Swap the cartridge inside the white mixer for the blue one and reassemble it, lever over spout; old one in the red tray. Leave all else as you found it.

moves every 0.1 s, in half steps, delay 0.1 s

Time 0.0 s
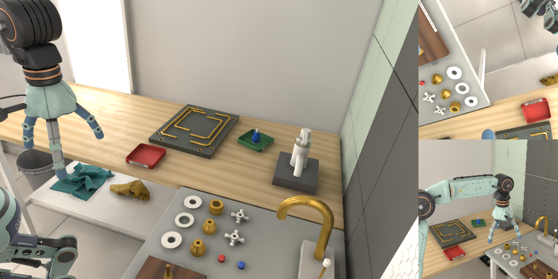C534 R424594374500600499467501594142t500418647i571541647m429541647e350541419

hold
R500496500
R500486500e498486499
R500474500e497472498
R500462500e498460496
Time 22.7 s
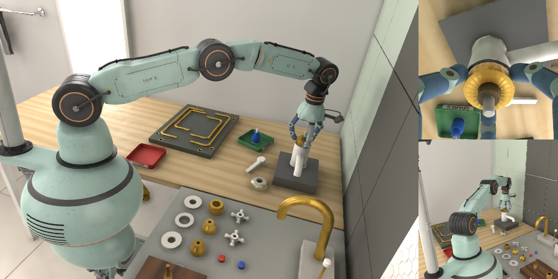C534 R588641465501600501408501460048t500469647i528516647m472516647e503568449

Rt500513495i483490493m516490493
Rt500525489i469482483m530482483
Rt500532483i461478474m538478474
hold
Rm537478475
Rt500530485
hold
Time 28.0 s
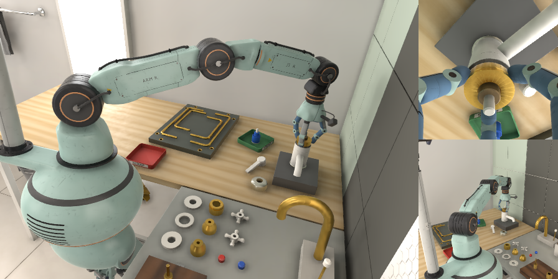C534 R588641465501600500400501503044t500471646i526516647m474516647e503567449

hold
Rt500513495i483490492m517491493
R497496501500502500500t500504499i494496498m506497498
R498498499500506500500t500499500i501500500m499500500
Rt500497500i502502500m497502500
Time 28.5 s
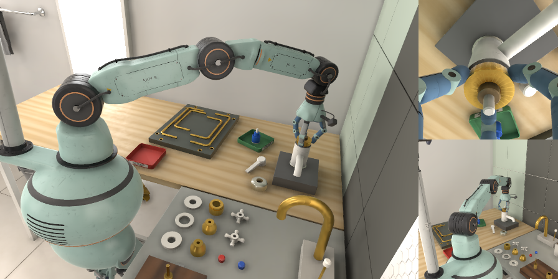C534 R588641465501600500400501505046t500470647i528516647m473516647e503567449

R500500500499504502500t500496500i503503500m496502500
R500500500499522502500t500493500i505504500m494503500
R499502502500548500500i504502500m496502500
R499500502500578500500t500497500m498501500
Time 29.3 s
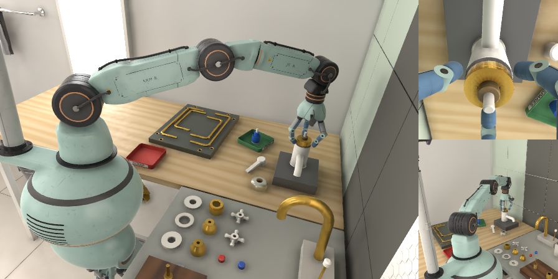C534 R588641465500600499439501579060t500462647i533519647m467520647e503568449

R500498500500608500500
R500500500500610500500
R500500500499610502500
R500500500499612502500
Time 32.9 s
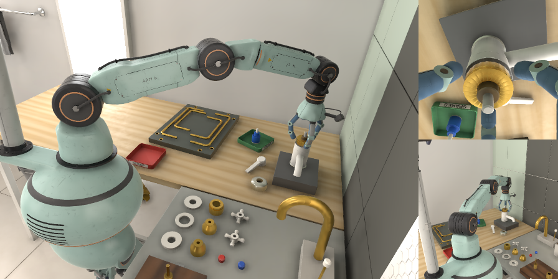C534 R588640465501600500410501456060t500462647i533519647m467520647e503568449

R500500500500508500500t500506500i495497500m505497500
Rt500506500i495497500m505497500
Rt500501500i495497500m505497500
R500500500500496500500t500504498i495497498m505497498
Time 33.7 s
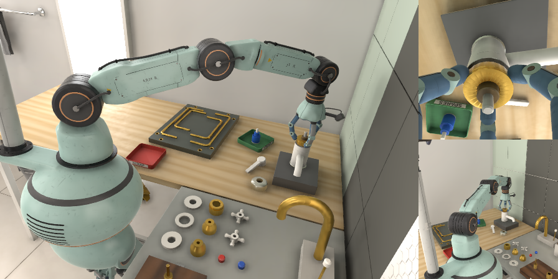C534 R588641465501600500416501445045t500470646i526516647m473515647e503568449

R500498500501392498500i479487490m522488490
R500496500501386498500m523488490
R500496500500386500500i480486490
R500496500500390500500
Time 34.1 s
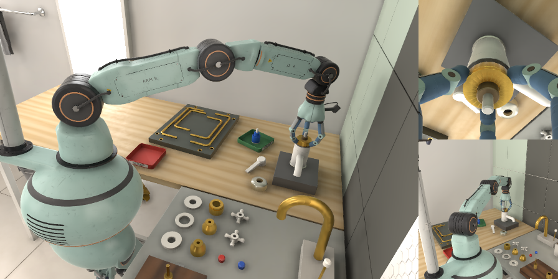C534 R588640465500600501480501402045t500470646i526516646m473515646e503568448

R500496500501386498500
R500496500503386499500
R500496500502388501500
R500496500500388500500
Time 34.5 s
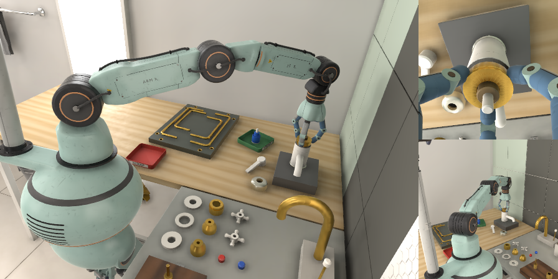C534 R588640465499600501558501419045t500470646i526515646m473515646e503569448

R500496500501390498500
R500496500501390498500
R500496500502390501500
R500496500502388501500
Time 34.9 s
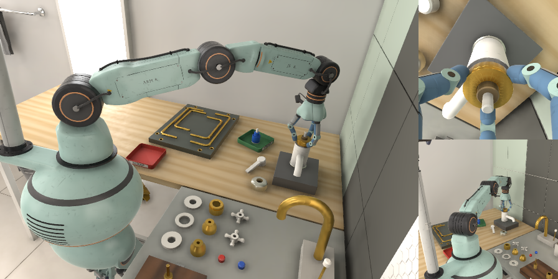C534 R588640465500600500599500489045t500470646i526515646m473515646e503570449

R500496500501388498500
R500496500501390498500
R500494500500388500500m522490490
R500494500502388501500
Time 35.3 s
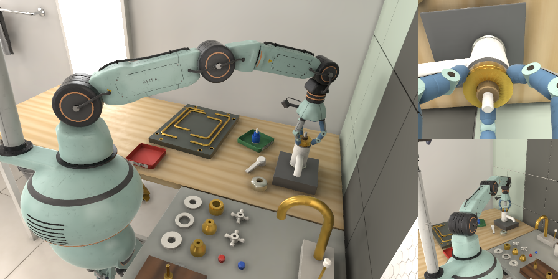C534 R588640465500600499575501566044t500470646i526515646m474515646e503569449

R500494500502388501500
R500494500501388498500
R500494500501390498500
R500494500501390498500
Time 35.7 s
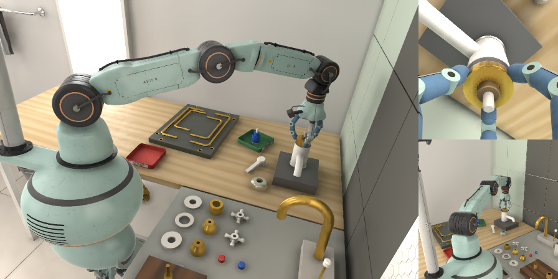C534 R588640465500600499500501600045t500470646i527515647m474516646e503569449

R500494500500388500500
R500494500500386500500i478487489m521488490
R500494500502388501500
R500494500503392499500
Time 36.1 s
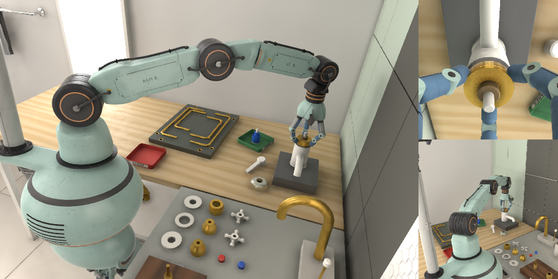C534 R588640465501600499426501568045t500470646i527515647m475516646e503568449

R500494500501414498500
R500494500500438500500
R500494500500464500500
hold
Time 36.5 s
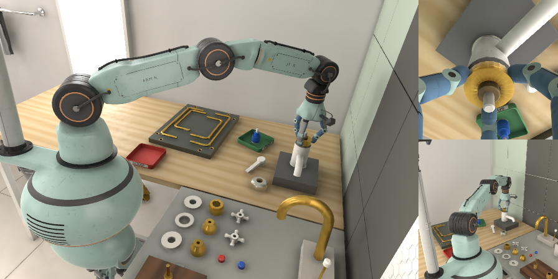C534 R588640465501600500400501509045t500471646i527515647m474516646e503568449

hold
R500498500500504500500t500513495i483489493m516490493
R500500500500506500500t500504499i494496498m506496498
Rt500499500i501501500m499500500
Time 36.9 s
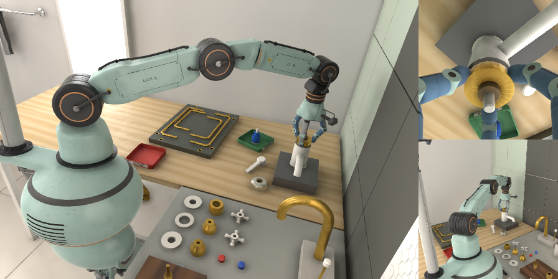C534 R588640465501600500400501504045t500471646i527515647m474516646e503568449

R500500500500506500500t500497500i502502500m497501500
R498500499500524500500t500495500i504502500m496502500
R498502499500548500500t500493500i505503500m494502500
R500502500499576502500t500495500i503502500
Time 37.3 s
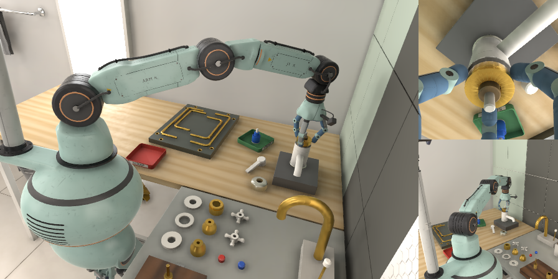C534 R588640465501600500401501513052t500467647i530517647m471518647e503567449

R500502500499598502500m498500500
R500502500500608500500
R499498502500610500500
R499498502499610502500
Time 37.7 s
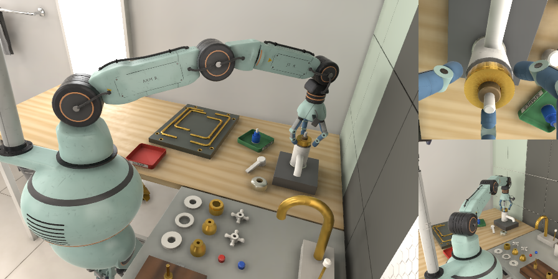C534 R588640465501600500430501572060t500462647i533519647m467519647e503568449

R500500500499612502500
R501502498500608500500
R500500500500608500500
R500500500499610502500
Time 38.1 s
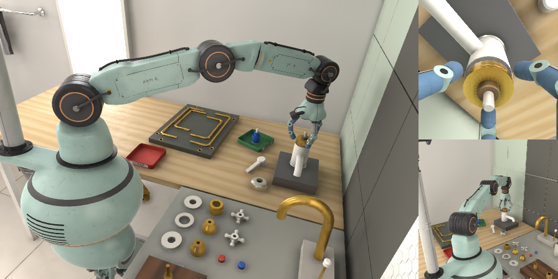C534 R588640465500600499505501600060t500462647i533519647m467519647e503569449

R500500500499610502500
R500500500499610502500
R500500500500610500500
R500500500498610499500
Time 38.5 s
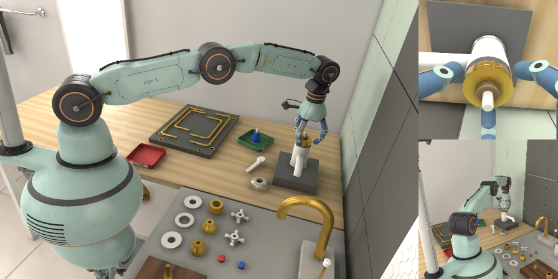C534 R588640465499600499577501564060t500462647i533519647m467519647e504571449

R500498500498608499500
R500500500499610502500
R500500500499610502500
R500502500500608500500
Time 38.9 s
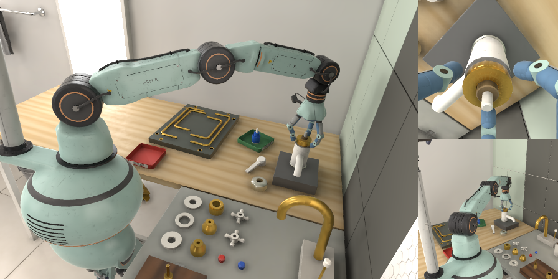C534 R588640465499600500599501486060t500462647i533519647m467519647e504571449

R500500500500612500500
R500498500500608500500
R500500500500608500500
R500500500498610499500
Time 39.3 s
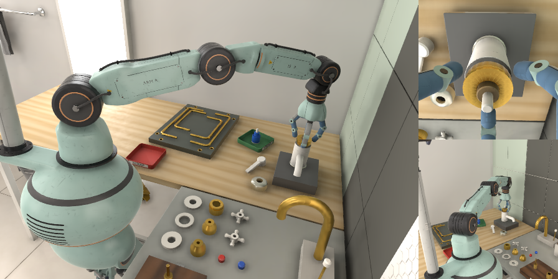C534 R588640465499600501558501418060t500462647i533519647m467519647e504570448

R500500500497612501500
R500500500499612502500
R500500500500608500500
R500500500500610500500
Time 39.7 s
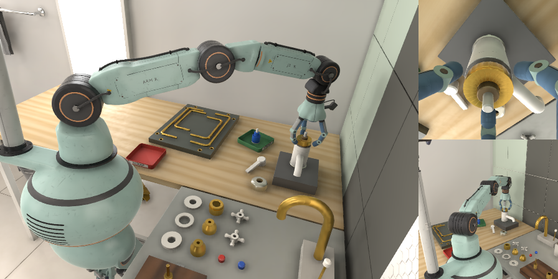C534 R588640465500600501478501402060t500462647i533519647m467519647e503569448

R500498500500606500500
R500498500497586501500
R500500500497562501500
R500502500500534500500
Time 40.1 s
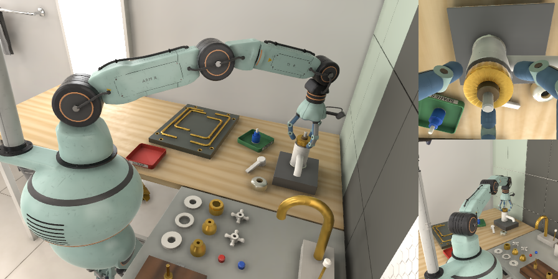C534 R588640465501600501417501444060t500462647i533519647m467519647e503568448

hold
hold
hold
R499500502500506500500t500505500i495497500m505497500
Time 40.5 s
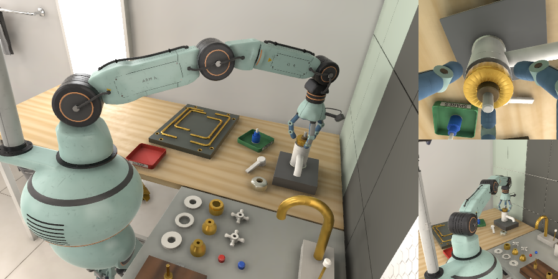C534 R588640465501600501410501457060t500462647i533519647m467519647e503567448

R500500500500510500500
R500500500500506500500t500505500i495497500m505497500
Rt500505500i495497500m505497500
Rt500505500i498499500m500499500
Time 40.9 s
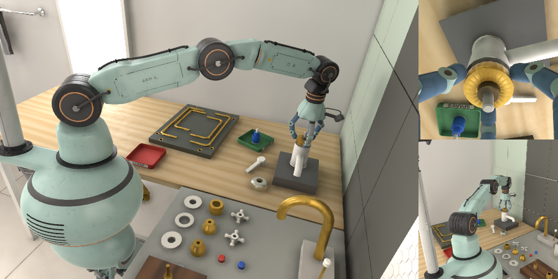C534 R588640465501600501408501461050t500467647i529517647m471517647e503567448

R500500500500496500500t500503499i495497498m505497498
R500500500500478500500t500509496i486492494m514492494
R500500500500454500500t500516494i478487490m522487490
R500500500500422500500t500517494i478486490m523488490
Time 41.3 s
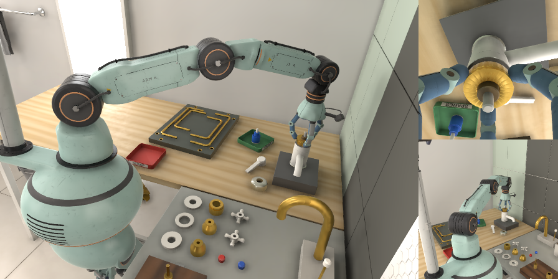C534 R588640465501600501411501455047t500469646i527516647m472516646e503567448

R500498500500400500500
R500498500501392498500m523489490
R500498500503390499500
R500498500502388501500
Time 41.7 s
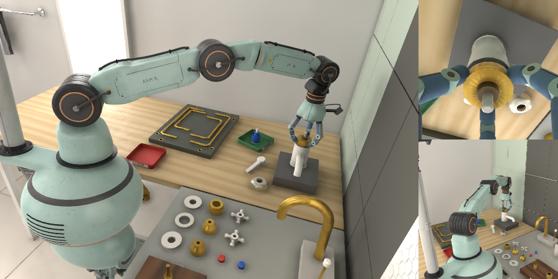C534 R588640465500600501459501409045t500470646i526515646m473515646e503568448

R500498500500388500500
R500498500501390498500
R500498500501388498500
R500496500500388500500
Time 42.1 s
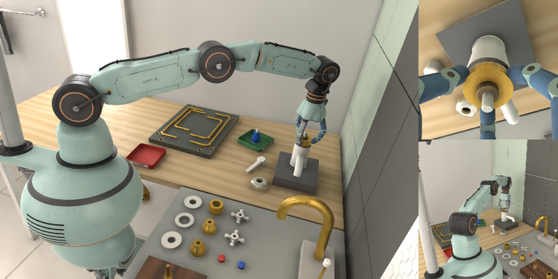C534 R588640465500600501540501408045t500469646i526515646m473515646e503569448

R500496500500388500500
R500496500502390501500
R500496500503388499500
R500496500503388499500
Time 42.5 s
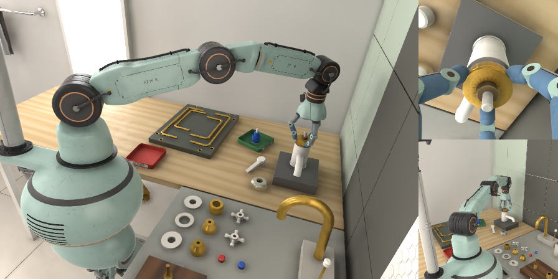C534 R588640465499600500595501469045t500469646i526515646m473515646e504570449

R500496500500388500500
R500496500500390500500t500517493i479487490m523491490
R500496500501388498500
R500496500501388498500
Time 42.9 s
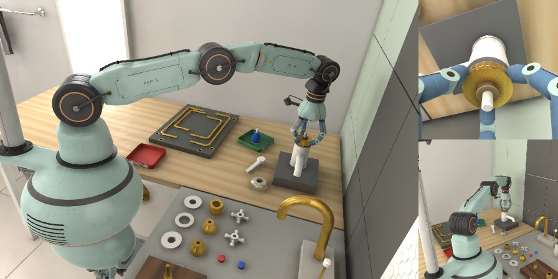C534 R588640465499600499587501549045t500469646i526515646m473515646e504570449

R500496500500390500500
R500496500502390501500
R500494500502388501500
R500494500501386498500
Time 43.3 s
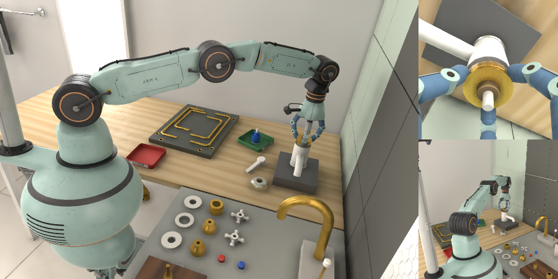C534 R588640465500600499523501597045t500469646i527515647m474515646e503569449

R500496500501388498500
R500494500501386498500i477487489m521489491
R500494500500390500500
R500494500500390500500
